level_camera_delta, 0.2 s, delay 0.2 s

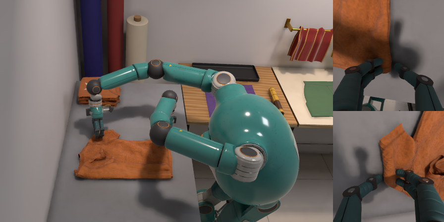R -221 1267 1287, 7 96 -29, 39 -29 -87, 28, tips 0 -22 145, 12 23 147, -12 22 147. L 104 1269 1277, 0 99 -12, -6 12 99, 24, tips 0 21 146, 12 -20 146, -12 -19 147. Base. Camera 1290, 6 65 76, 100 -9 0

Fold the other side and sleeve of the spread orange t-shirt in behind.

R502508498499500499486t500507500i500492500m500491500 L500501500500500500484t500492500i500508500m500509500 B500500500
